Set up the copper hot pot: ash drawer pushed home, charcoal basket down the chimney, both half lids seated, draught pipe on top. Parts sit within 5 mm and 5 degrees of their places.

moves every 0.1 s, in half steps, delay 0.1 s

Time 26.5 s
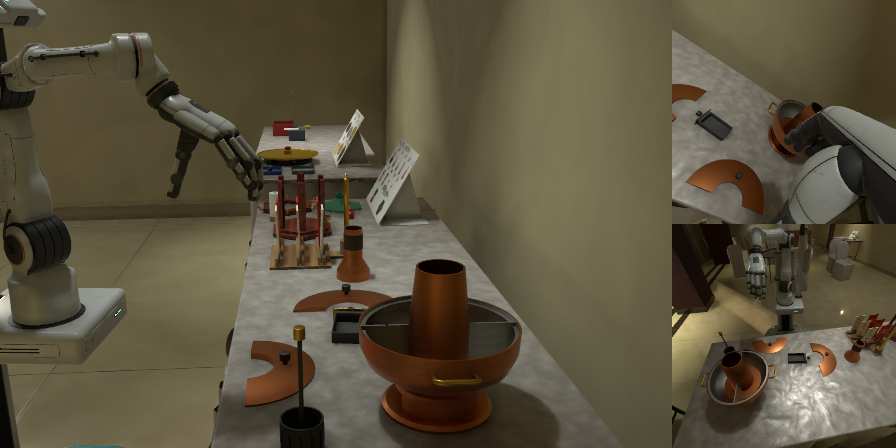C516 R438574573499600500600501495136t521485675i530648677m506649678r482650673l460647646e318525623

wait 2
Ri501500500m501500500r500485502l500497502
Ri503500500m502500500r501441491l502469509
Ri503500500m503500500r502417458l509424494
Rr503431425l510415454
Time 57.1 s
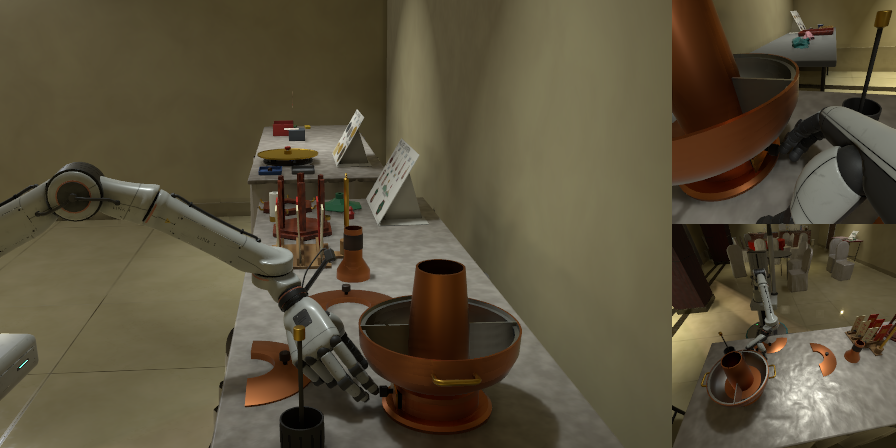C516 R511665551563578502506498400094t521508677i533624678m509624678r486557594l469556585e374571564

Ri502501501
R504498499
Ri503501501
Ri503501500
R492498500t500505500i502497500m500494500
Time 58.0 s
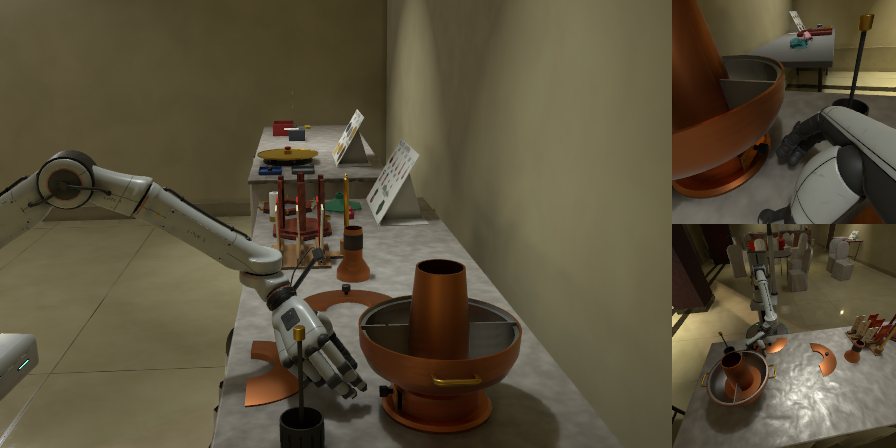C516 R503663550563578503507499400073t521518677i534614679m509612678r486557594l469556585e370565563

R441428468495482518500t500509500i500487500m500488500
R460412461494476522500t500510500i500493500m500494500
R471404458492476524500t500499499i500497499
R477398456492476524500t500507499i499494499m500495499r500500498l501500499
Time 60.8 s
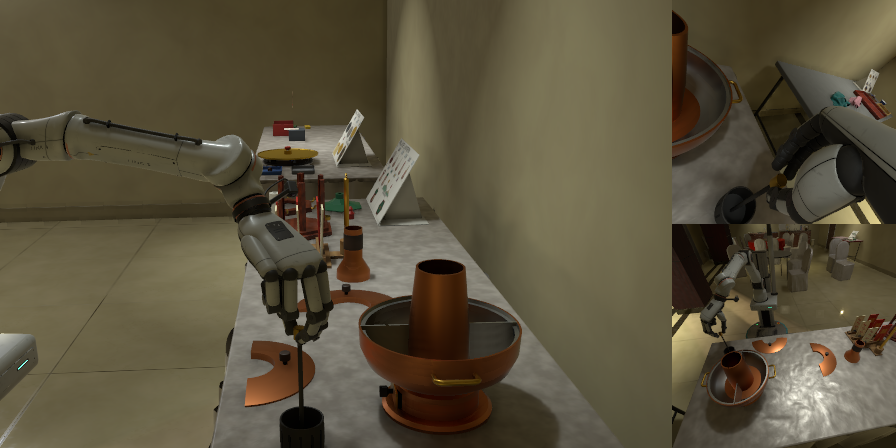C516 R483617502502600497567496426018t522548677i533589678m509586678r486557594l470556585e353545540

Rt500499499i500496500m500495500
Ri500496500m500495500
Ri500496500m500495500
Ri500496500m500495500
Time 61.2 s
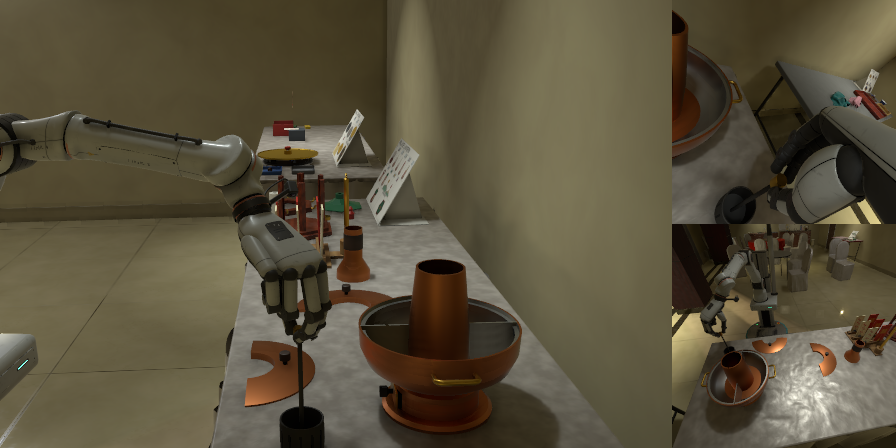C516 R483617502502600497567496426014t521546676i533584678m509580678r486557594l470556585e353545540

Rt500499500i500496500m500500499
Ri500495500m500501499
Ri500495500
Rt500504499i500499499m500497499
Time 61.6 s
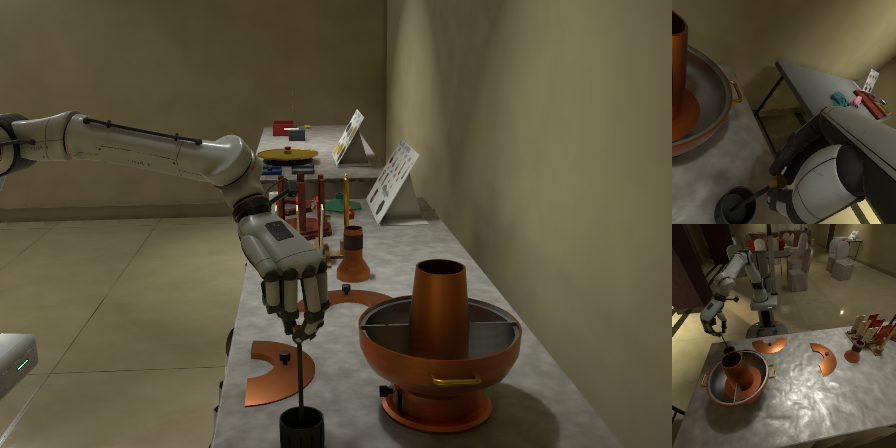C516 R483617502502600497567496426014t521545676i534580678m509580678r486557594l470556585e353545540

Rt501509498i499499499m500495499r500501496l501500497
Rt501507498i500500499m500497499r500500496l501501496
R499490501t501506499i499498499m500497499r500500496
R499482501t500507499i499497499m500496499r499500496l501501496
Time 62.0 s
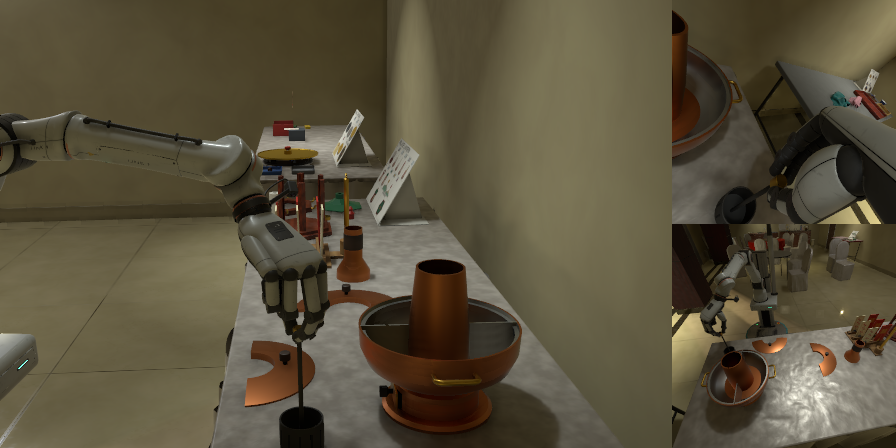C516 R483617502501600497567497426011t522547676i534580678m509579678r486557590l470556581e353545540

R499466501499498499500t500508498i499496499m500495498r499500496
R500452503t500509498r500501496l500501497
R500432506500494500500t500510497i499495498m499494497r500501496l500501497
R501422507500492500500t500511497r500501496l500501497
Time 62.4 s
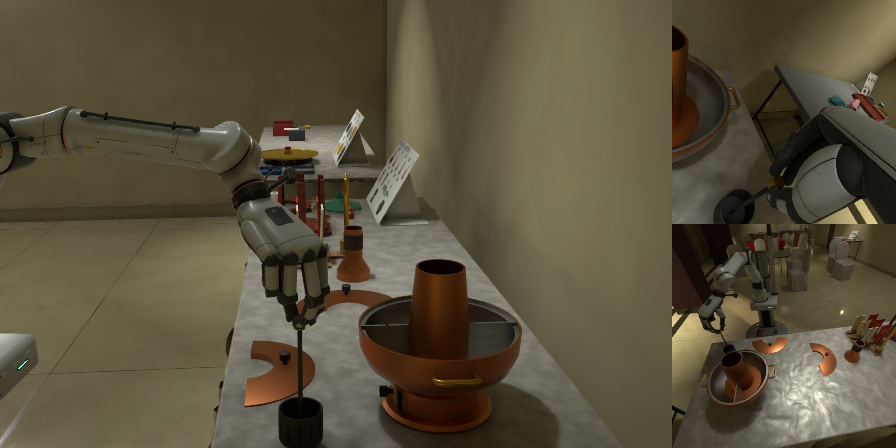C516 R483609503502600496568496427010t522548676i533580678m509578678r486558586l470558577e352544540

R501416510501490499500t500512497i499494498m499493497r500501496l500501497
R503416511501486499500l500501497
R501420510500486500500r499501497l500501497
R501430510500488500500
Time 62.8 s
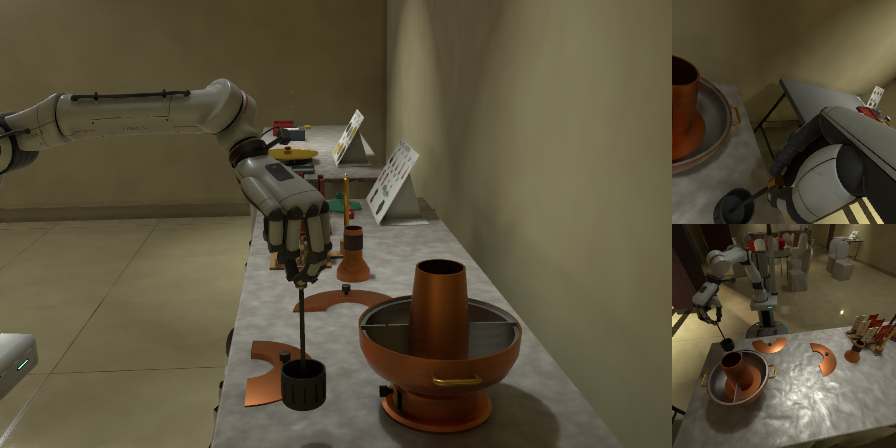C516 R484591505503600496574496433009t522548676i534580678m508577677r486559581l469559573e352544540

R501446510500490500500i499493498r499502499
R500460506500492500500
R500474503
R499484501
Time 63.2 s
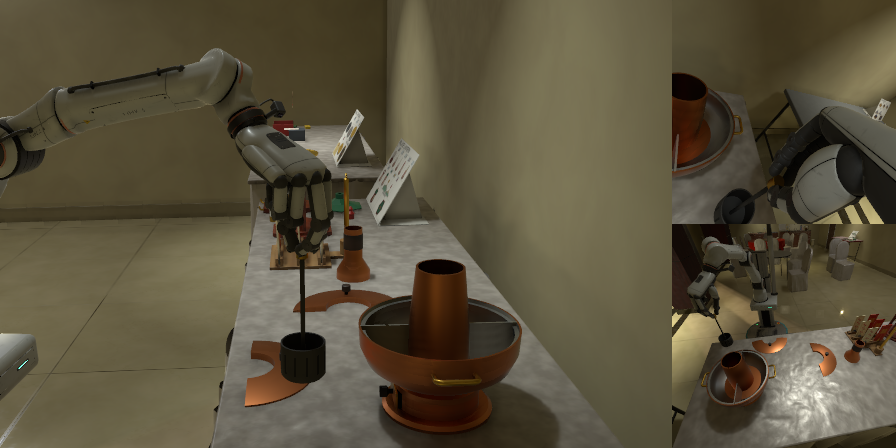C516 R485581507503600496579496439009t522548676i534579678m508577677r485560580l469560572e354546540

hold
R497496500
R497496500
hold
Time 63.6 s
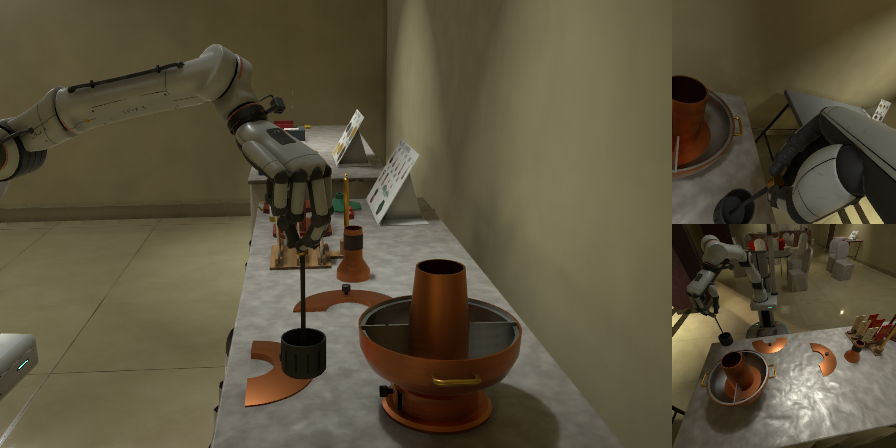C516 R485580507503600496579496439009t522548676i534579678m508577677r485560580l469559572e355547540

hold
hold
hold
R497498500
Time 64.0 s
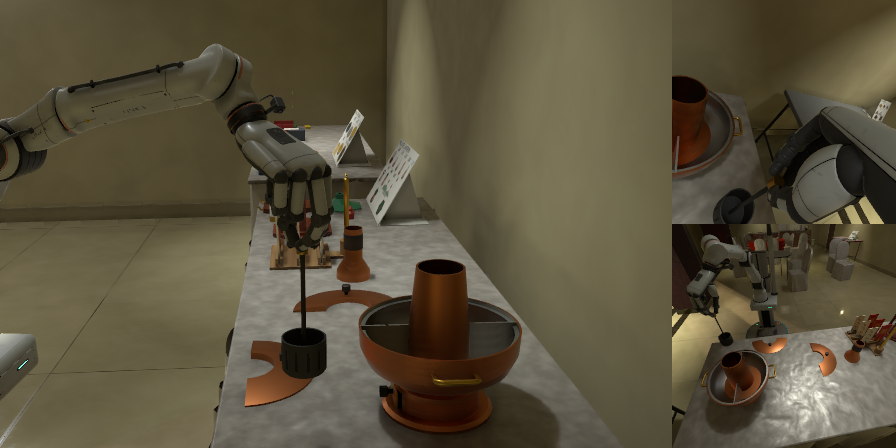C516 R485580507503600496579496438009t522548676i534579678m508577677r485560580l469559572e355547540

hold
hold
hold
R497494500
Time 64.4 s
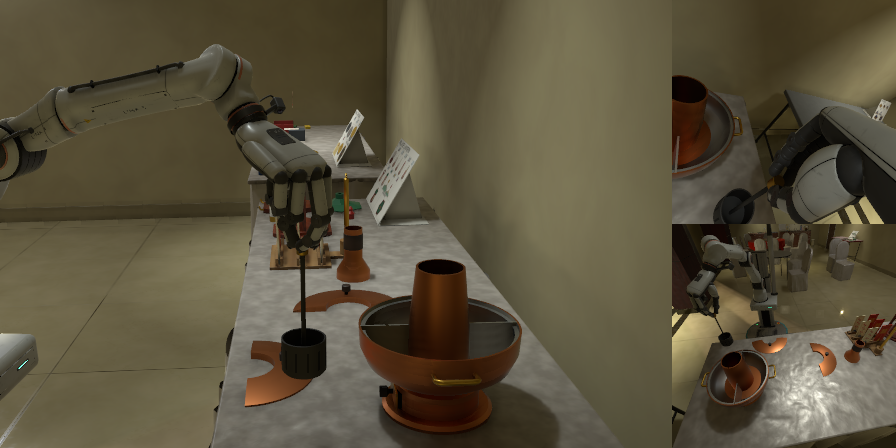C516 R485580507503600496579496438009t522548676i534579678m508577677r485560580l469559572e355546540

R497486500e501490499
R497474500e501476499
R497460500e501466499
R497452500e504464499
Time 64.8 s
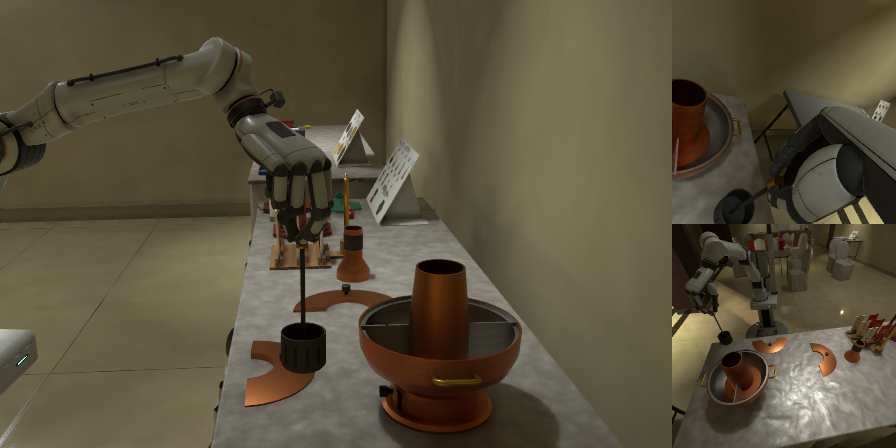C516 R485575507503600497579496438009t522548676i534579678m508577677r485560580l469559572e355542540

R497446500e507464499
R497448500e506464497
R496454501e504464499
R497458500e503464497
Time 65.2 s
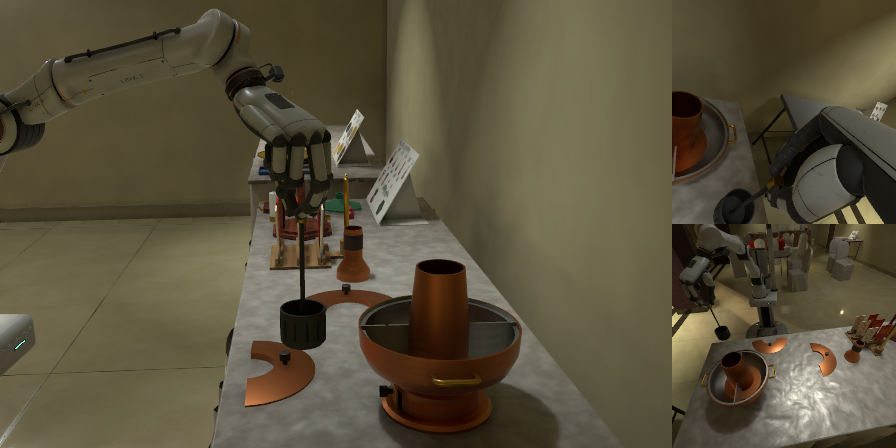C516 R485564507503600497579496438009t522548676i534579678m508577677r485560580l469559572e355533540

R497458500e501462499
R497458500e501462499
R497456500e501462499
R497458500e501460499
